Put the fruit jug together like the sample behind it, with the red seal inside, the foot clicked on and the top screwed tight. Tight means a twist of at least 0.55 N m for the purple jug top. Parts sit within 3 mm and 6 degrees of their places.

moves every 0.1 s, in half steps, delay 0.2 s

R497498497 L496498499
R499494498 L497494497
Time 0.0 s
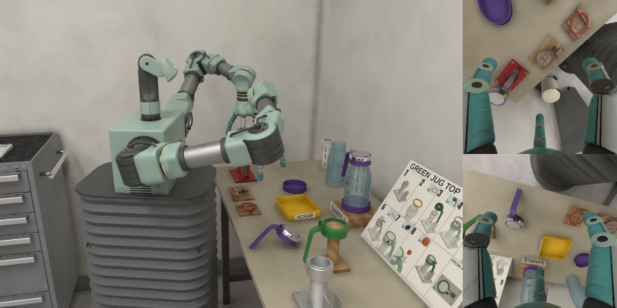C519 R524612562500600500511500599142t500418647i571541647m429541647e519570494 L513610647500600500490500401142t500582647i571459647m429459647e464542697

R498484499e500488500 L497484497e504486499
R498470499e500474500 L499470498e505472497
R496454499e499458502 L498452499e503456497
R496440499e499446502 L498440499e501446496
R497436497e499442502 L496436499e501442496
R497436497e499440502 L496436499e503442497
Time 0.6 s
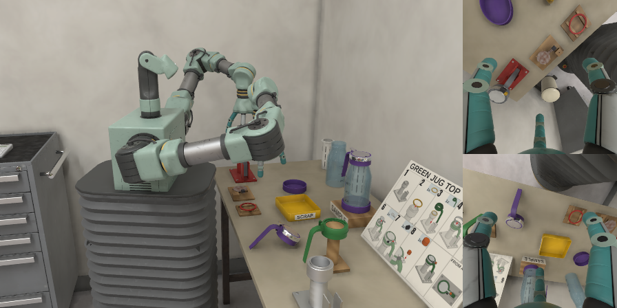C519 R525609562500600500511500599142t500418647i571541647m429541647e519567494 L513607647500600500490500401142t500582647i571459647m429459647e464539697

R499440498e500444500 L497438497e505442497
R499442498e500444500 L499440498e505442497
R498442499e500446500 L499442498e505444497
R496446499e500448500 L498444499e504446499
R496446499e502448501 L496444499e504446499
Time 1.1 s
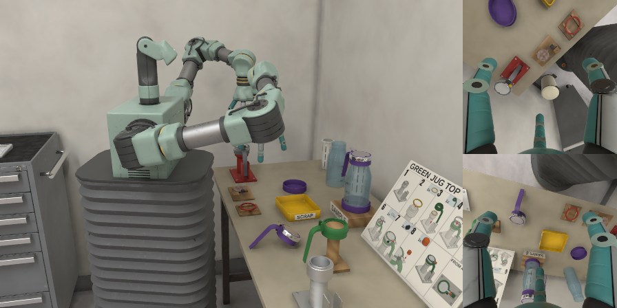C519 R525595562500600500511500599142t500418647i571541647m429541647e519552494 L513593647500600500490500401142t500582647i571459647m429459647e463525697

R496442499e500446500 L496442499e504444499
R497444497e502446501 L497444497e506444500
R497442497e500444500 L499442498e506442500
R497440497e500444500 L499440498e506442500
R499442498e502446501 L498442499e504442499
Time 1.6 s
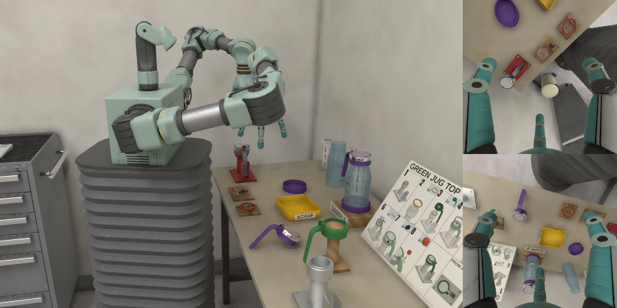C519 R524584562500600500511500599142t500418647i571541647m429541647e519541494 L513582647500600500490500401142t500582647i571459647m429459647e464514697

R499450498e502452501 L496450499e508446500
R496464499e504464501 L496464499e508458500
R496480499
L497490497
hold
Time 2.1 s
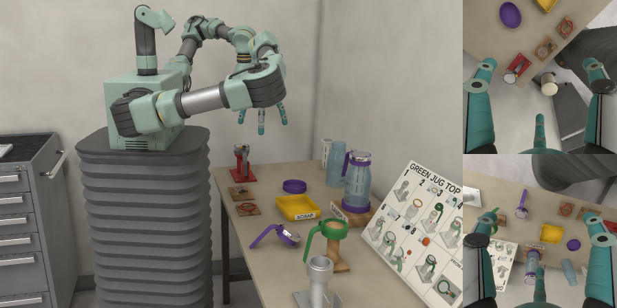C519 R525575562500600500511500599142t500418647i571541647m429541647e519533494 L513573648500600500490500401142t500582647i571459647m429459647e464505697

hold
hold
hold
B500500502
B500501508
B500501515
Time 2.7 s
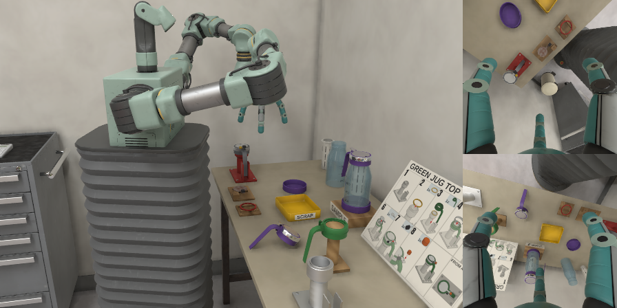C519 R524574562500600500511500599142t500418647i571541647m429541647e519532494 L513572647500600500490500401142t500582647i571459647m429459647e464504697

B500501522
B501502529
B501503536
B501503543
B500503549
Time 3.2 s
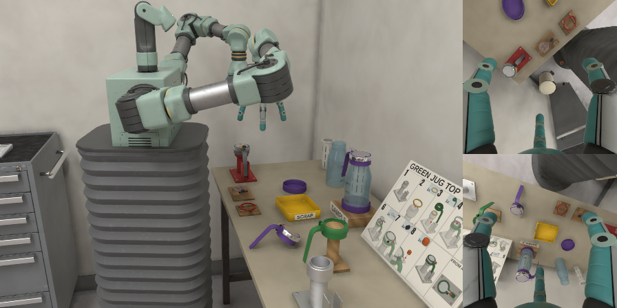C519 R525574572500600500502500600142t500418647i571541647m429541647e527532504 L506572656500600500499500400142t500582647i571459647m429459647e452504701

B500504554
B501505559
B501505565
B501505570
B501505573
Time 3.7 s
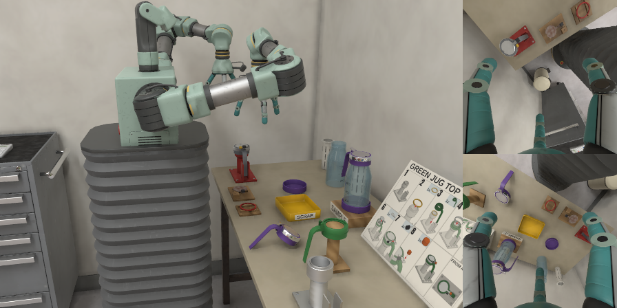C519 R524574591500600500483500599142t500418647i571541647m429541647e536532522 L489572670500600500517500402142t500582647i571459647m429459647e432504705

B501505576
B501506579
B501506582
B501506584
B501506585
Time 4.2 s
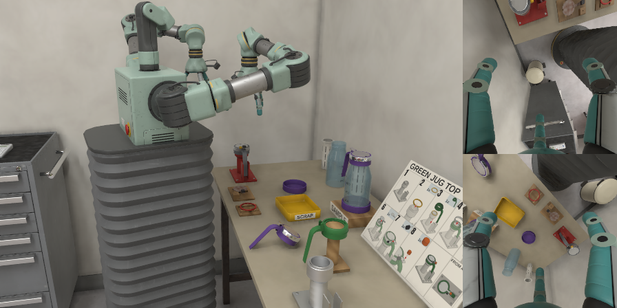C519 R515574620500600500456500590142t500418647i571541647m429541647e546532556 L460572686500600500544500410142t500582647i571459647m429459647e395504703

B501506585
B500506584
B500506584
B501506582
B501506580
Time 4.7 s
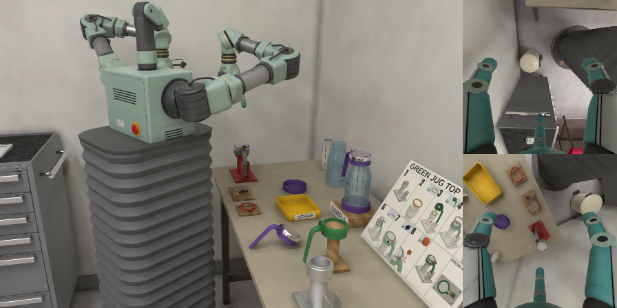C519 R496574648500600499430500572142t500418647i571541647m429541647e546532597 L422572693500600500570500429142t500582647i571459647m429459647e356504689

B501506578
B501505575
B501505571
B501505566
B501504561
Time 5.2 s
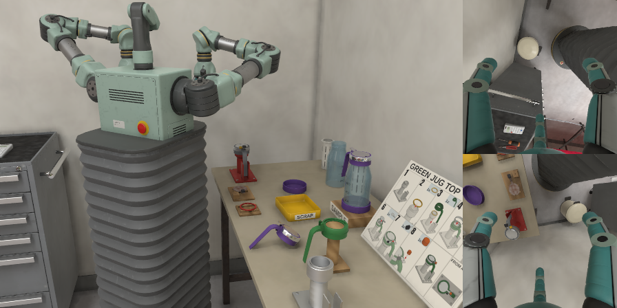C519 R471574667500600499412500548142t500418647i571541647m429541647e533532633 L388572689500600500588500452142t500582647i571459647m429459647e325504665

B500504556
B500504551
B501503545
B501502538
B500502531
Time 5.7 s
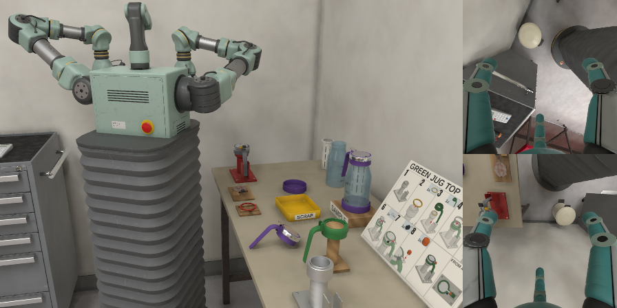C519 R450574676500600500404500528142t500418647i571541647m429541647e517532657 L364572679500600500596500472142t500582647i571459647m429459647e307504642

B500502524
B501501518
B500501511
B501500506
B508497511
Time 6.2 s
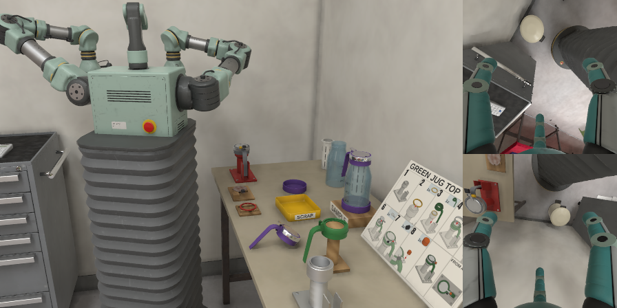C519 R440574678500600500402500519142t500418647i571541647m429541647e507532668 L354572673500600500598500482142t500582647i571459647m429459647e300504629

B518494526
B528491543
B537489556
B543488565
B545487568
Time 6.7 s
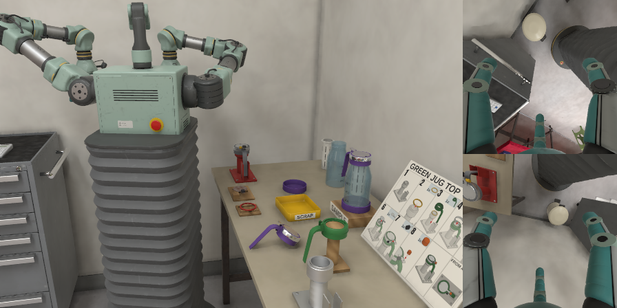C519 R434574689500600500400500507142t500418647i571541647m429541647e502532688 L349572674500600500600500494142t500582647i571459647m429459647e302504625

B543487566
B538489559
B531491548
B521494533
B510497516
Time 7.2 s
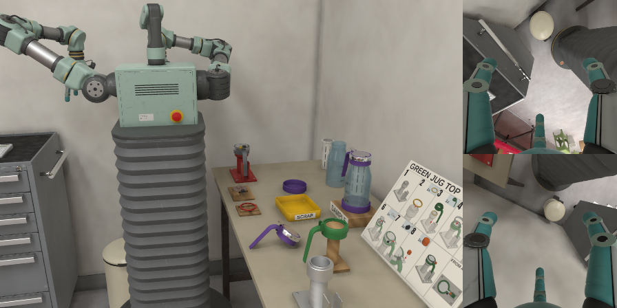C519 R420575710500600499401500486142t500418647i571541647m429541647e488532718 L340572677500600499599500515142t500582647i571459647m429459647e303504617

hold
hold
hold
hold
hold
